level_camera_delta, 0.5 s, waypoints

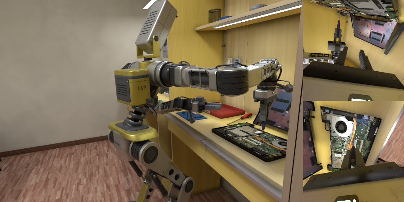R 455 271 783, 0 100 0, -75 0 -66, 13. L 323 260 952, 90 0 -43, 43 0 90, 36. Base. Camera 399, -1 22 98, 100 5 0

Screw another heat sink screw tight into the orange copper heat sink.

R501500501500364499487 L500500500
